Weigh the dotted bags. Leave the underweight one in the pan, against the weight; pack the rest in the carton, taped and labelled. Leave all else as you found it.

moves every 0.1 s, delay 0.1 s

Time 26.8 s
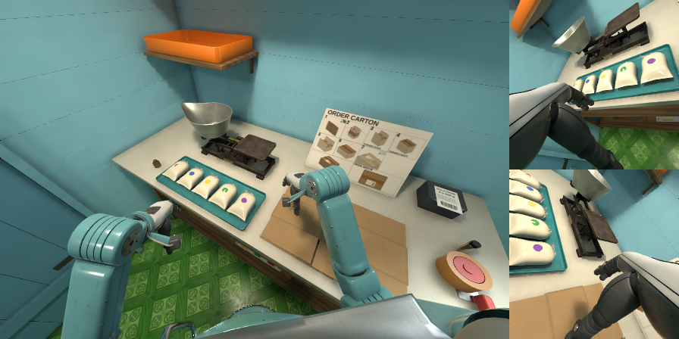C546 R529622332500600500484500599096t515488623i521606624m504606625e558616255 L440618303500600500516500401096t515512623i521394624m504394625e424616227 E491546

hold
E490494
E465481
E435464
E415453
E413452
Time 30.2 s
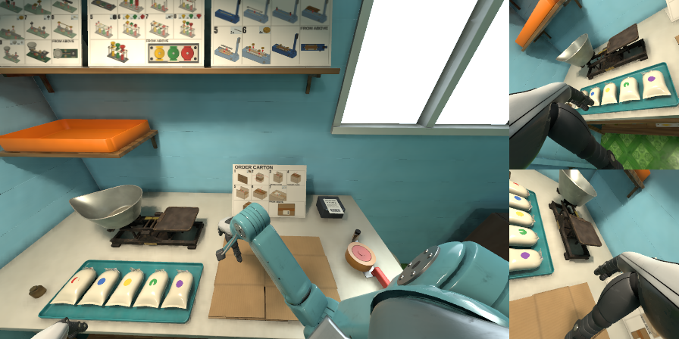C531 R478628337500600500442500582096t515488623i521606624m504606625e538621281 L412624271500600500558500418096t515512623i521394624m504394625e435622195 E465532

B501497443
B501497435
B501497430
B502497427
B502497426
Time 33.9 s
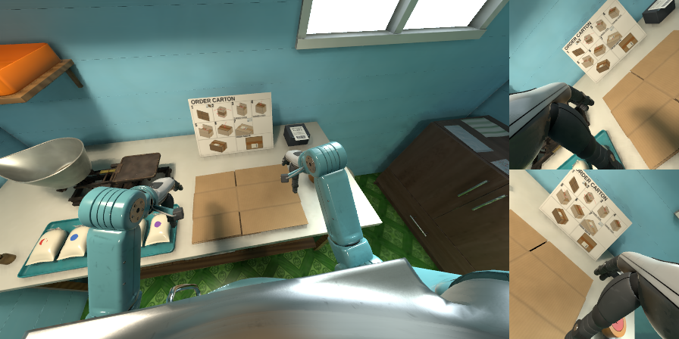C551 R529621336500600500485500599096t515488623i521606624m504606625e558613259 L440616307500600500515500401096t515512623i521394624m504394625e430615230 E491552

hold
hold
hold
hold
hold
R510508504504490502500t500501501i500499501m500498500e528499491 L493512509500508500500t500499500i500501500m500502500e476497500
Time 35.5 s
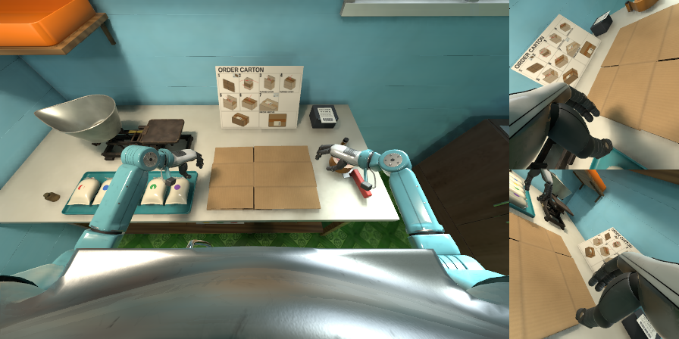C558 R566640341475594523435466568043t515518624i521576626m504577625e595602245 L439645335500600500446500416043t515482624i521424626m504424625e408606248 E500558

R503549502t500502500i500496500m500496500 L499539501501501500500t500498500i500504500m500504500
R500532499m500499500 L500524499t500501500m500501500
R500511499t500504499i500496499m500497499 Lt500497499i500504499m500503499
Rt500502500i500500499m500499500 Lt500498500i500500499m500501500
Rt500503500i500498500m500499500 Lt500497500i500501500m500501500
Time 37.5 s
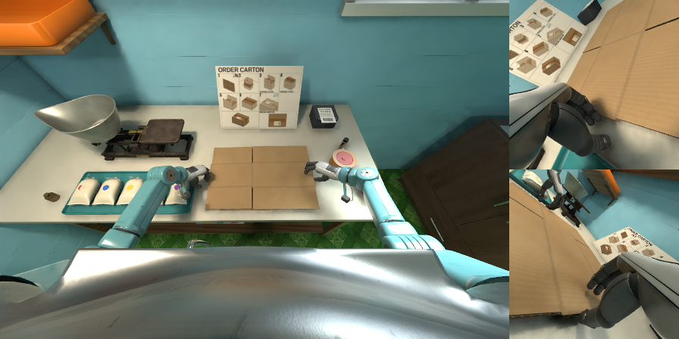C558 R561667343471592525429462559036t510517625i521568625m504568625e583605255 L441672337499600500443500418026t516475624i520436624m504432625e414608249 E500558

R498470499t510512499 L508501499500501498500i502492502
R500463500t509514499 L512501499500501496500i502491502
R497458500t510515498 L516502499500500492500i502490502
R492455500t510516498 L518502499500500488500
R483457499t510517497 L520503498500501486500t503496499i503489502
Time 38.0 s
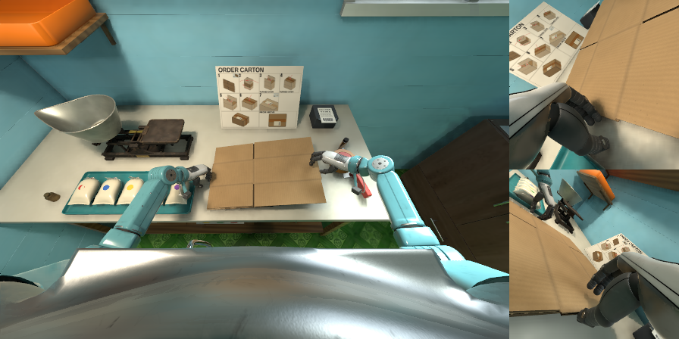C558 R563651343472592525429462559035t512518625i521568625m504568625e590604250 L443672337503600500444502417029t512477625i520436625m504432625e415608250 E500558

R476461498t511519497 L522503498500501485500t505496499i503486502
R471467498t514521496 L524503498500501484500t506495499i504483502
R471473499t515521496 L524503498501501485500t506496499i504482502
R471478499 L521502498501501486500t504498500
R467483498 L522502498500501486500
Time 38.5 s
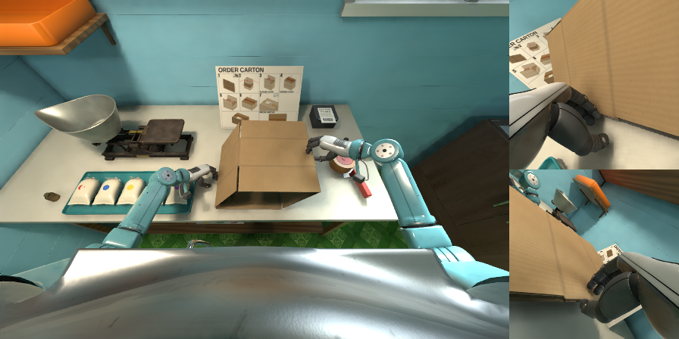C558 R552629343471592526429462559020t518533622i521568625m504569625e593602249 L451671337528596500446516417025t515472623i521432625m504432625e416608251 E500558

R465490498t506503500 L520501499500501486500t503501501
R465495498t505501500 L517501499500501486500t502503501
R464501498t504498501m500498500 L515501499500501487500t500504501
R464505499t503495502 L512501500501501489500t499505501
R462509499t501493502i500497500m500497500 L505501500501501493500t498506501i501496501
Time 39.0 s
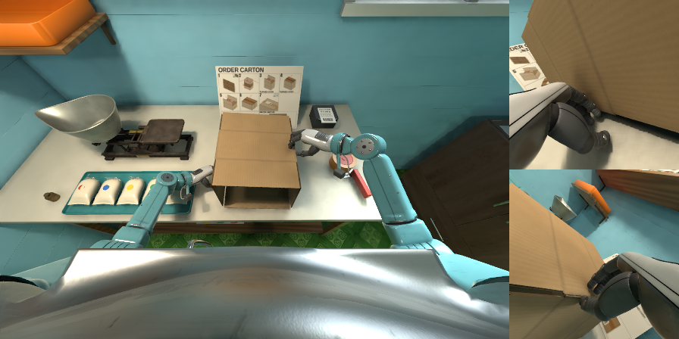C558 R535623343470592526429461559019t521536622i521570626m504570625e588604252 L459671337549587500451528418027t518471624i523425626m504432625e421608253 E500558

R462512498t499493502 L495500498i500499500
R471511498t498494501 L481493489t497506501i500501500
R480508499t497494501 L467484478501501501500t496507501i499503500
R484507499t497495501i500501500 L460478465507507507500t498501500i499506499
R484507499t496497500 L462478457513512512500t499499500i498507499
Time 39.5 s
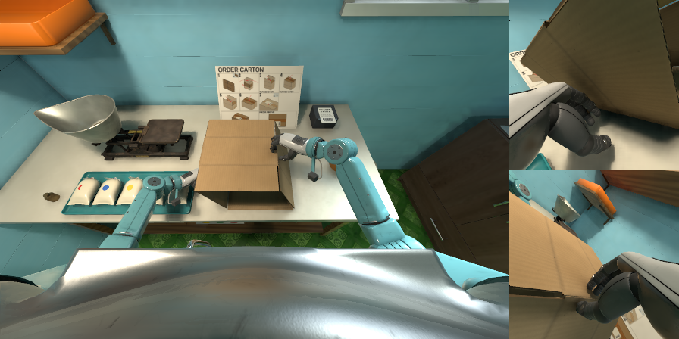C558 R519627343470592525429461559027t519526625i521567626m504567625e578607254 L450667330551586501449531420034t515477625i522426626m504432625e416608248 E500558

R489505499t497500500 L477485470510510509500t500498500i499505499
Rm500501500 Lt500498500
L500499500
hold
R500501500t499501499 L499499497501501501500
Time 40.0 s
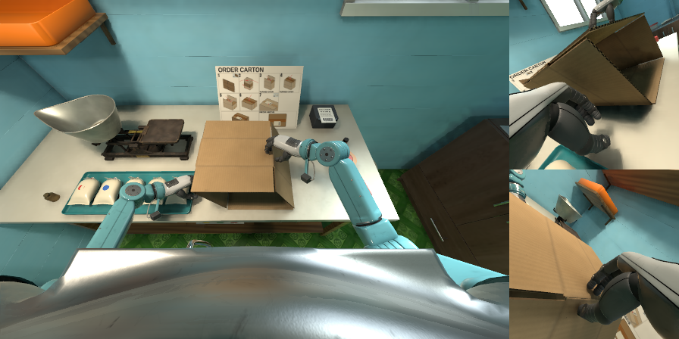C558 R516629343470592525429461559029t515525625i521568626m504568625e575608254 L441662320542591506438533429029t515475625i521432625m504432625e406606235 E500558

R497502500m500501500e494502499 L493496485504504504500e497498484
R493504500 L488492472507506507500
R491506500 L486490465508508508500
R491506500t501500500 L487489462509509509500
R488508500e498500502 L494487452513512512500
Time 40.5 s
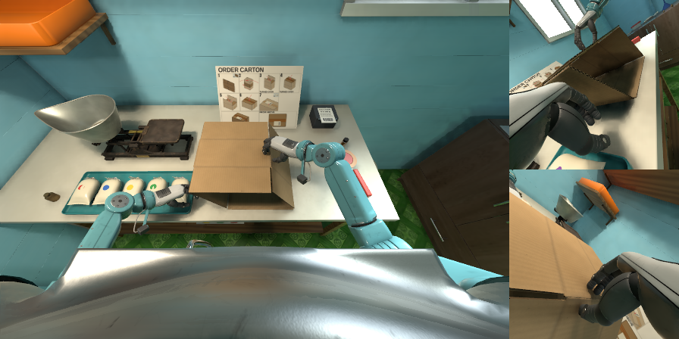C558 R513630343470592525429461559028t514525624i521568626m504569625e572609254 L436659310534593511429533438029t515475625i521432625m504432625e403604224 E500558

R486510500e501499504 L505484444516515516500
R487510500e500499504 L519484456517517517500
R488510500e500499503 L530485475518517517500
R489510500e501499503 L536488490518517517500
R491509500t501501501e501499503 L537490497516516516500t500503500i500497500m500497500
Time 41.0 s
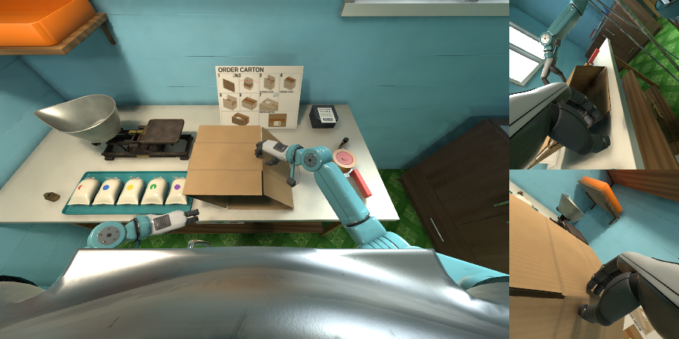C558 R506636343470592525429461559029t515525624i521568626m504569625e572608255 L443650288511593536406521473028t515475625i521432625m504432625e401594200 E500558

R495505500 L530491502512511511500t500504500i500496500m500496500
R498503500 L522492507507507507500
R498503500 L518494510504505505500
L518495510504504504500e513511509
R498503500t501499500 L518495509504504503500e514510508
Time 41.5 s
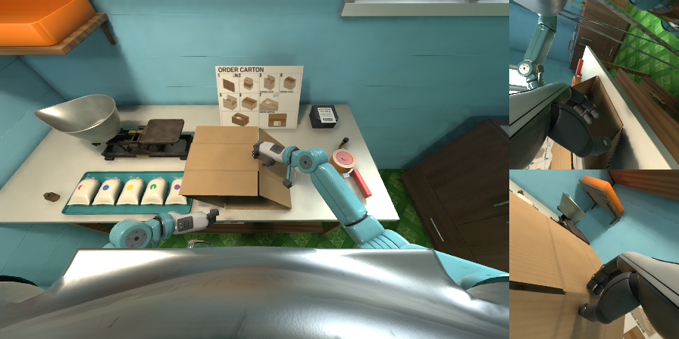C558 R504637343470592525429461559028t515526625i521568626m504569625e572608256 L456645291502586551401507492036t515479625i521428625m504428625e406598201 E500558

R498504500 L518494509504504504500e513510509
L518494509504504504500e512510510
R499500499 L516494509504504504500e512509509
R505479499 L510497506
R513454499t502497500i500502500m500502501 L503499502501501501500
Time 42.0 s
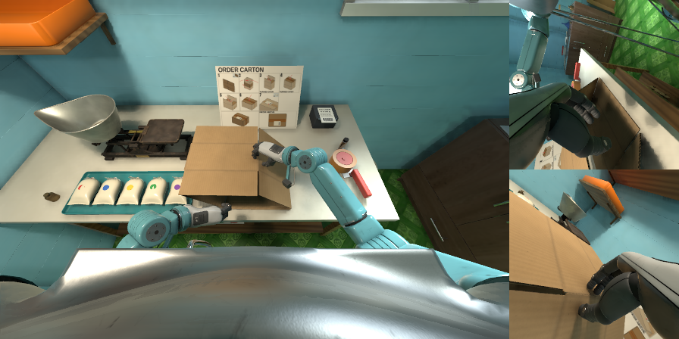C558 R504636342470592524429462559028t515525625i521568626m504569625e571608256 L466642296500582557400500499036t515479625i521428625m504428625e414604206 E500558

R521445494501499499500t500496500i500504500m500504500
R527453485502497497500 L500500500
R535474472504495495500
R541493460505493494500e542493466
R543502454505492493500
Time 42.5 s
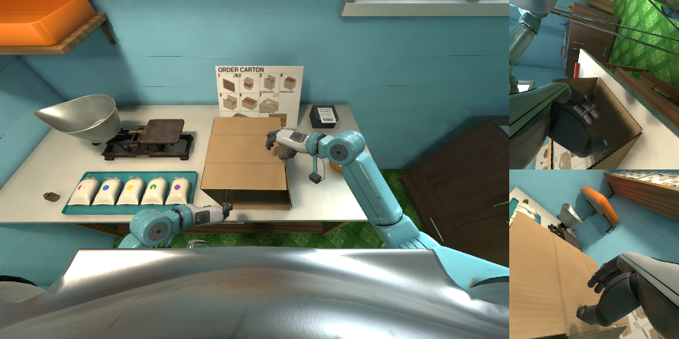C558 R516615336473592527426462555036t516522625i521572626m504572625e584605255 L466642296500582557400500500036t515479625i521428625m504428625e414604206 E500558

R543504454506492492500
R544505454506493492500
R544506454506492492500
R540509454507490490500e541458452
R531516457508489488500e530459458
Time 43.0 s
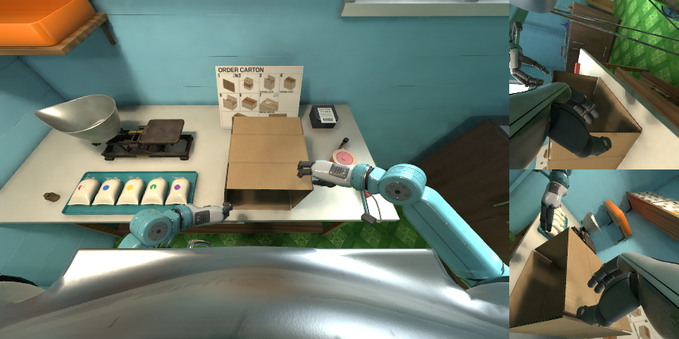C558 R542617309483592536413469538036t515521625i521572626m504573625e610592229 L466642296500582557400500500036t515479625i521428625m504428625e414604207 E500558

R507531469511486485500e509483476
R484544482513483482500e488512493
R472550490514482481500e475529500
R471548492513483482500
R481529494508489489500
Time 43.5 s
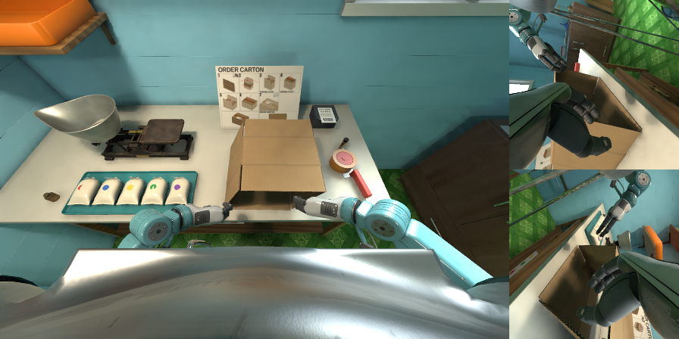C558 R540637297498585553400493506036t515521625i521572626m504573625e612589218 L466642296500582557400500500036t515479625i521428625m504428625e414604206 E500558

R494509497503496496500
hold
R500500500
hold
hold
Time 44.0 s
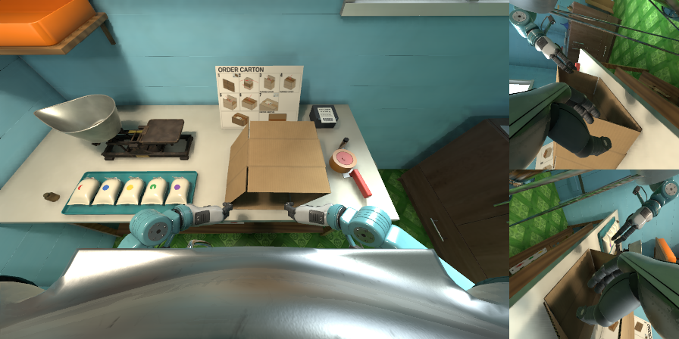C558 R536642296500582558400500499036t515521625i521572626m504573625e607593218 L466642296500582557400500500036t515479625i521428625m504428625e414604207 E500558

hold
hold
hold
hold
hold
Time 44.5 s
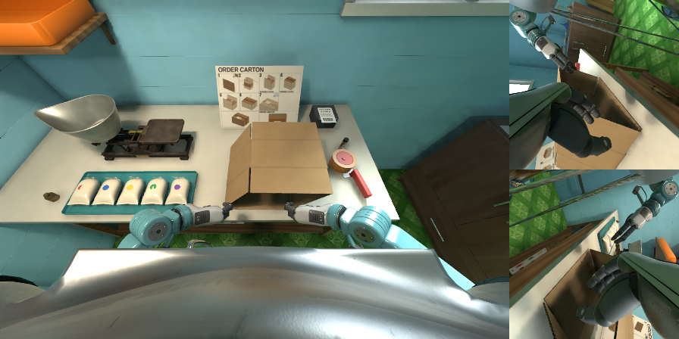C558 R536642296500582557400500499036t515521625i521572626m504573625e607593218 L466642296500582557400500500036t515479625i521428625m504428625e414604207 E500558

hold
R517506500500500507500t500501500i500499500m500499500 L513504501500501509500t500499500i500501500m500501500
R532510500500501514500t500503500 L526508503500501519500t500498500i500501500
R535511506500502513500t500504500i500498500 L530508506500500521500t500497500e537514519
R525511513500502508500t500507498i500496499m500499499e526469534 L526509508500500519500t500493499i500503500m500501500e525511525
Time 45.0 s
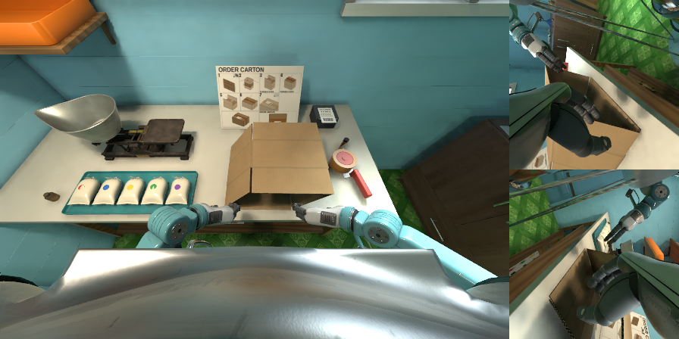C558 R544645296490581557401487500034t516523625i521571626m504572625e616584220 L473644297486581558402482501034t515478625i521428625m504428625e422607209 E500558

R516511516500501504500t499501500i500498500m500498500e512485528 L521510510500501517500t500499500i500502500m500502500e519510529
R510511518500501502500t499504500i500495500m500496500e500501515 L515510515500501512500t500495500i500505500m500505500e510508533
R505511520500500502500e492513508 L509512523500500506500i500504500e496505537
R501511521t500503500i500496500m500496500e488518507 L503514527i500505500m500505500e487502538
R499511521i500499500m500500501 L499514527t500497500i500502500m500501500e487500534
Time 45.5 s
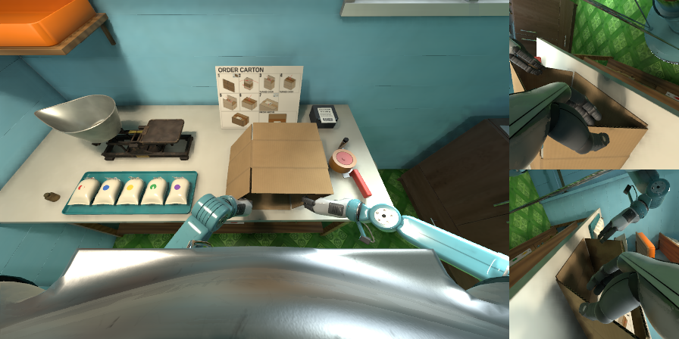C558 R551650305485580558402481502024t515528624i521566625m504568625e621579232 L480649305468575558408460501024t515472624i521433625m504433625e430612226 E500558

R499509515t501505499i500497499m500499500 L499510519t500493498i500504499m500502499e490499524
R500504506t500504500i500495500m500496500 L500505508t500496500i500504500m500504500e495499511
Rt500504500m500495500 L500501501t500497500i500504500e498500502
Rt500503500i500496500m500495500 Lt500499501i500503501m500504501
Rt500504500i500495500m500495500 Lt500497500i500504500m500505500
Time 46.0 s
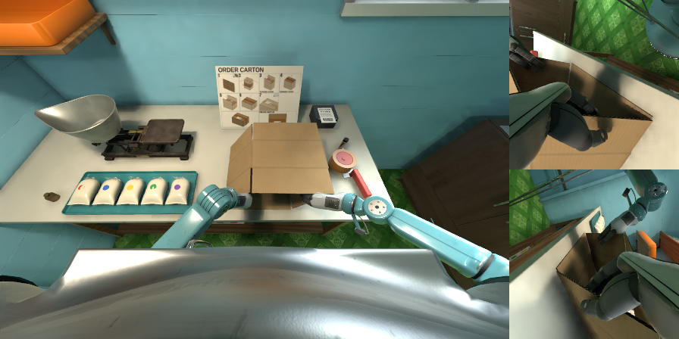C558 R551654311485580558402481501015t515533624i521561625m504564625e617584234 L480654313468575558408461501014t515466624i521439625m504438625e426612236 E500558

Ri500495500m500495500 Lt500496500i500505500m500505500
R500500500t500503500i500495500m500495500 Lt500496500i500506500m500505500
Rt500499500i500495500m500495500 Lt500496500i500505500m500505500
Ri500499500m500495500 Lt500496500i500506500m500501500
Rm500495500 Lt500499500i500504500m500501500
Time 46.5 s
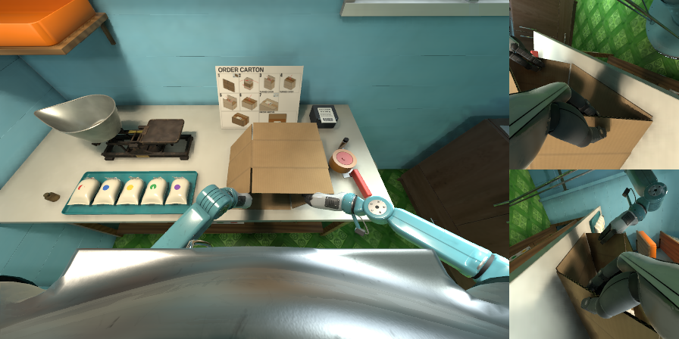C558 R551654311485580558402481501006t515535624i521555626m504556626e617584234 L480654313469575558408461501002t515462624i521446626m504444626e426612236 E500558

Rt500503499i500496499m500499499 Lt500495498i500504498m500503498
Rt500508498i499493498m500499499 Lt501491496i499506496m500505497
Rt501513496i499490496m500499498 Lt501487495i499508496m500505498
Rt501513496i499490496m500498499
Ri499490496m500498499
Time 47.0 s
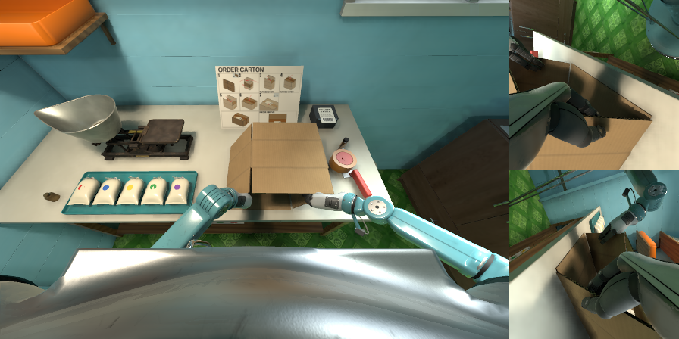C558 R551654311485580558402481501001t516537624i521554626m504552624e617584234 L480654313469575558408461501000t515461624i521447625m504445625e426612236 E500558

hold
Ri499489496
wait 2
R496485504496499497500t500509497i499491497e509487515 L496485504497499495500t501491497i499506497m501503498
R491470508493499495500t500507498i499493497m500501500e511483522 L492469508493498489500t501493498i499505498m501503499
R490462512492499493500t500506499i499494498e506489519 L489462511491498487500t501494498i500504498m500502499
R488457513490498492500t500505499i500495498m500501501 L487456512490498485500t501495499i500503499
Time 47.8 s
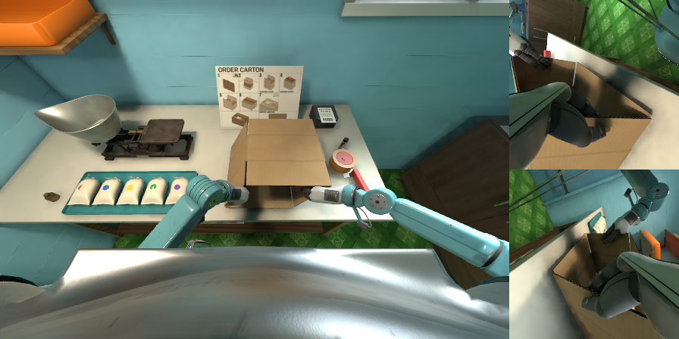C558 R549647313487584553401484501000t515537624i521553626m504552624e620580239 L479648314474580554405468502000t515461624i521447625m504445625e424612238 E500559

R488451515488498492500m500501501 L486450513489497483500m500502499
R487450516487498493500t501504498i500495498 L484448515488495485500t501496499i500502499e497494530
R485451516487497494500t501504499 L484449516487495488500e502492534
R484453516486495495500i499496499 L484451516486494490500e503489539
R484454517486494496500t500504499 L484453516486493493500e494483544
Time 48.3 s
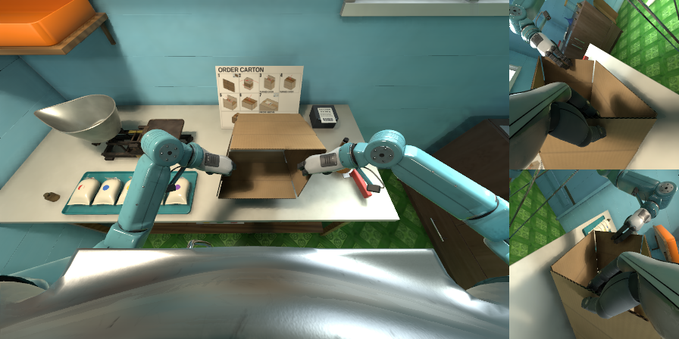C558 R542620321498595532400498498002t515536624i521553625m504553625e617579256 L471620321496595532400496498001t515461624i521447625m504444626e421609253 E500558

R484455518486493497500m500501500 L484454517486492496500t501497499e481474547
R484456518486492498500 L483455518486492498500i500501500e474466547
R485459517486493499500 L484458517486493498500e476463542
R486464515485495499500e473478540 L486463515485495498500e480464535
R489472513485497498500 L488472512485497498500e486468527
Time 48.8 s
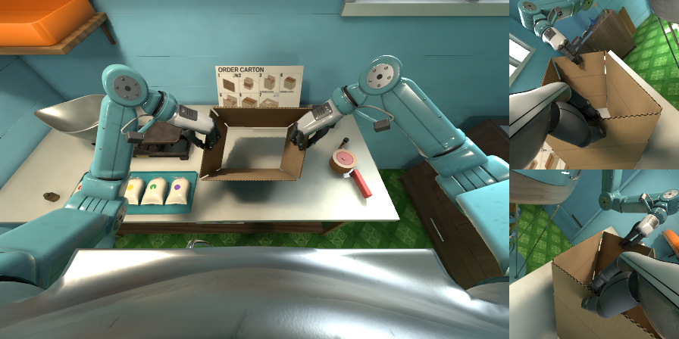C558 R534598328499600508401500486003t515536624i521554626m504554625e603573282 L464598328499600508401500486002t515462624i521447625m504443626e412594277 E500558

R492481510487498498500 L491482510487498498500e490475519
R495495505493500498500 L495495505493499499500e492487508
R498507501498500499500 L499506501498500499500e492497498
R500511499 L500511500e492501494
R501512500 L500512500e493501495
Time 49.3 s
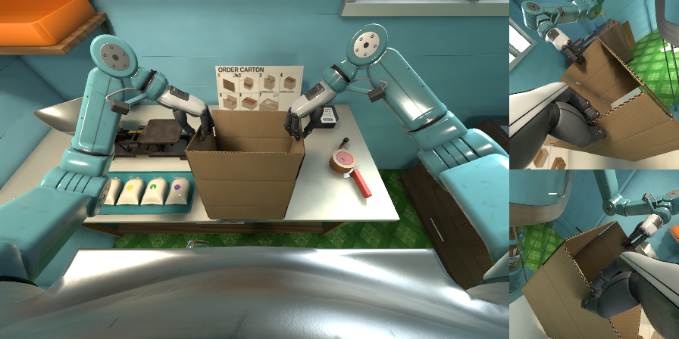C558 R530592332502599489402500483003t515536624i521553626m504554625e594567293 L460592332502599489401500483002t515462624i521447625m504443626e406583285 E500558

R501512500 L500511500
R500510500 L500511500
R500510500 L500510500
R500510500 L500509500
L500506500
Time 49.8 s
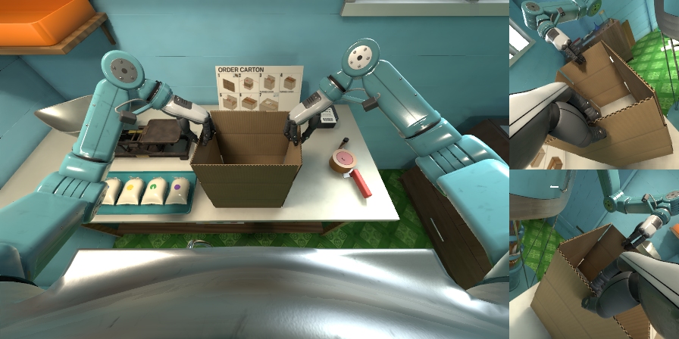C558 R530597332502599490402500483002t515537624i521554626m504554625e594570291 L460598332502599490401500483002t515462624i521448625m504444626e404584283 E500558

R501504500
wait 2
R500500500 L500500501
hold
Rt499503499
hold
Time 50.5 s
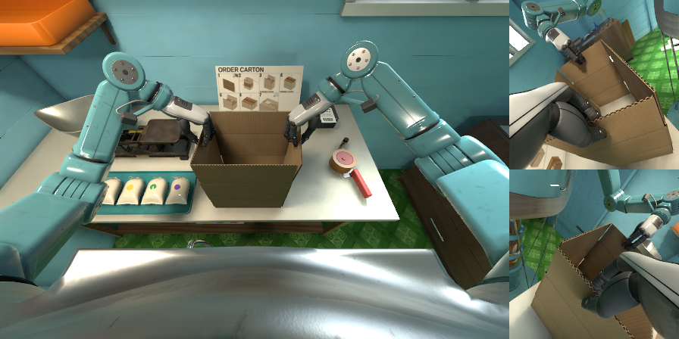C558 R530598332502599490401500483002t515536624i521554626m504554625e594570291 L460598332502599490401500483002t515462624i521448625m504444626e404585282 E500558

R500500500 L500500500
hold
hold
hold
L500500500
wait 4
Rt499502499i500498499 Lt501498499m500502499
Rt500499500i500499500 Lt501500500m500501500
Ri500501500m500501500 Lt500501500i500499500m500499500
Rt500498500i500502500m500502500 Lt500501500i500498500m500498500
Rt500498500i500503500m500503500 Lt500502500i500497500m500497500
Rt500497500i500503500m500504500 Lt500503500i500496500m500497500
Rt500496500i500509499m500506500 Lt500505500i500492500m500495500
Rt500498500i500506499 Lt500503500
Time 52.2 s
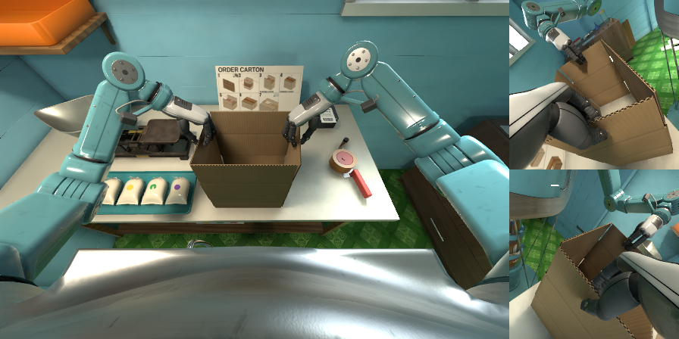C558 R530598332502599490402500483010t515533624i521557626m504558625e594570291 L459598332502599490401500483009t515466624i521444625m504440626e404585282 E500558

Lt500502500m500498500
Rm500502501
R500492500502503500500 L500492500502503500500
R501479499506509501500 L501479499506509501500e494486509
R506472499507512501500t500505500i500496500m500495500 L496472498507511501500t500494500i500504501m500506500e488479510
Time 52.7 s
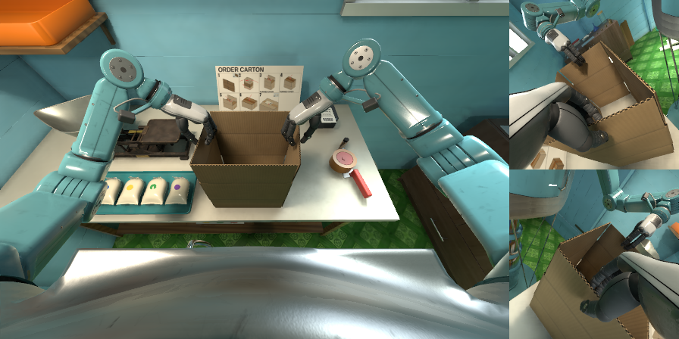C558 R530595332502600492401501486016t515531624i521563625m504562625e594570291 L460595332502600492401501487016t515468624i521438625m504437626e404584283 E500558

R514475499506511501500 L487475498506510501500e482477506
R523483500504507501500i500496500m500494500 L477484499504507500500i500505500m500506500e478480498
R531494500t500504500i500495500m500495500 L469494500t500495500i500507500m500506500
R527500500t500504500m500495500 L473499500t500496500i500507500m500506500
R514501500t500504500i500495500m500495500 L486501500t500495500i500506499m500505499
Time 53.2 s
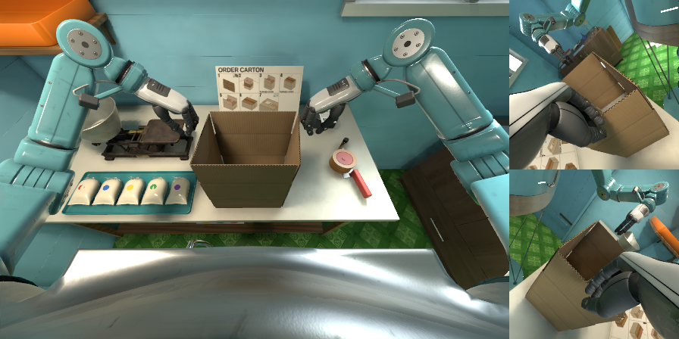C558 R540586332500600500400500500006t515536624i521558625m504556626e605566285 L451587332500600500400500500003t515462624i521443626m504445626e395574283 E500558

R504501500500500499500t500504500i500495500 Lt500497499i499505498
Rt500504500i500495500 Lt501488496i499509497m500505498
Rt500503499i500497499m500498499 Lt501486495i499510496m500505498
R499509501t501513495i500491496m500495497 L500509501t501495499i500504499m500501500
R499526502t501516494i499489495m500494497 L500526503t501498499i499503499
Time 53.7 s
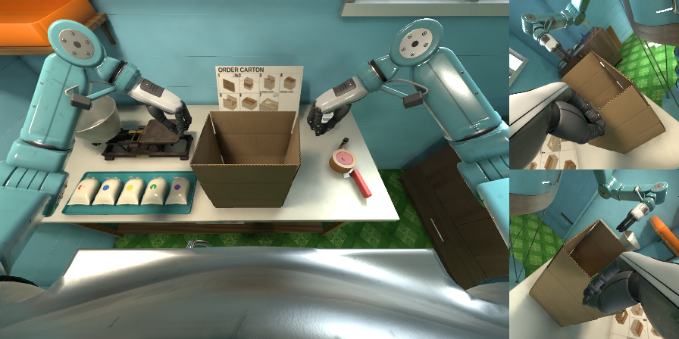C558 R543587332500600500400500500000t515541624i521552626m504550625e606566284 L447587332500600500400500499000t514457624i522450625m504451625e393574282 E500558

R492533503t501507498i500495498m500498499 L507532503t501498499i499502499
R479526502t501502500i500498500m500500501 L519526502
R468516501t501501499 L530516502i500503499
R463509500t500502499i500498499 L537510501
R461511500 L539512500
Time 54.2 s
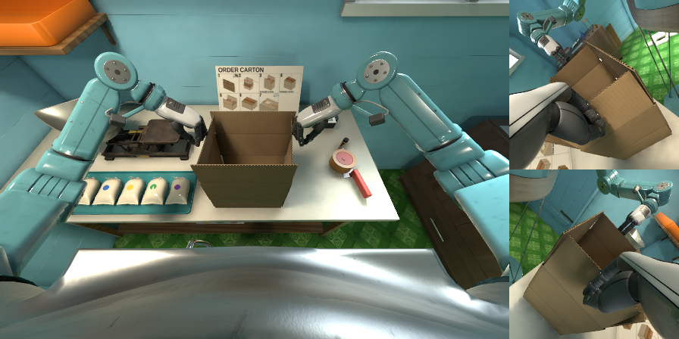C558 R533599333500600500400500500000t515542624i522552626m504548625e602572284 L456599333500600500400500499000t515459624i521449626m504451625e397580281 E500558

R462517500m500501500 L538517501
R465523500500500498500 L534523500500501503500
R469529499500500494500 L530529500500501507500
R476534499500500488500 L523534500500500513500
R485538500500500480500 L514538500500500520500t501495498i500498500
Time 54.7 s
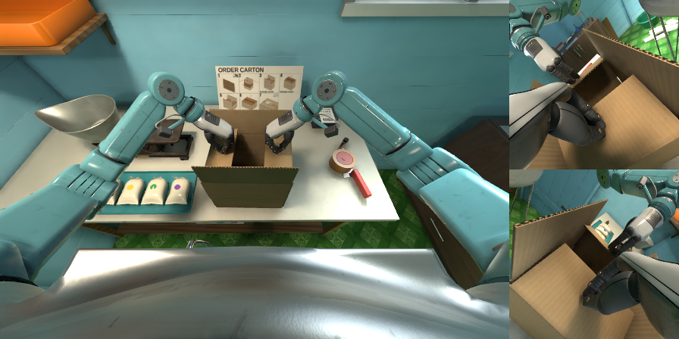C558 R515611333507600500400507500000t514540624i521549624m504548625e589577290 L474611333493600500400493500000t514461625i521453624m504451625e409584286 E500558

R495539500500500476500 L505538500500500524500
R503538500501500476500 L497538500500500524500
R510534500501500479500t501513495i499493497m501497498 L491534500500500520500t502487495i500507497m500503498
R515527501500500484500t503521490i498486494m501494496 L485527500501500515500t503479491i499514494m501506496
R517519501500500490500t503524488i498484492m501492495 L482518500501500510500t503476488i498516492m501508495
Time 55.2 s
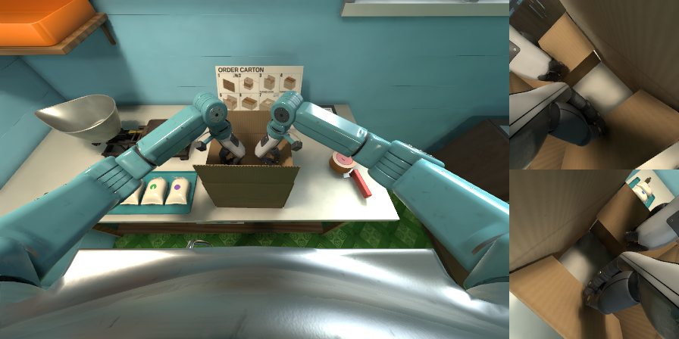C558 R517629333545589500411545500000t515544623i522551625m504549625e575577295 L472629333454589500411454500000t514457623i522450625m504451625e420584290 E500558

R518512500500500495500t502516493i499488495m500495498 L482512500t502484493i497510495m501505497
R515507500t501506497i500494497m500498499 L486506500500500501500t501495498i497503499m500503499
R509503500t500498500i501499500m499501501 L492503500t501504501i500499501m499501501
Rt500497500i499500500 L497501500t501501500i498501500m499502500
R502500500t500497500 L498500500m500502499
